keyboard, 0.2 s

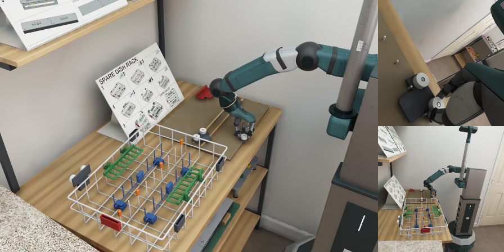R 228 964 1272, -2 99 -11, 98 -1 -19, 8, tips 15 31 124, 15 64 125, 7 45 63. Base. Camera 998, 0 58 81, 100 0 0

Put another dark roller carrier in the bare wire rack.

> f1 x8 thumb 0 -3 2 index -1 3 1
